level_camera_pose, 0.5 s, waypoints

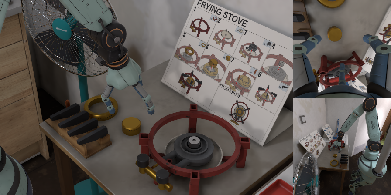R -42 799 1028, 23 96 15, 93 -27 25, 115, tips 0 -65 146, 57 33 147, -57 32 147. Base. Camera 909, 0 61 79, 100 1 0
R490700507523596515593473525115t500500500i500500500m500500500 B500500500

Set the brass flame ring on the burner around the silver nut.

R477706518511599511549485586115
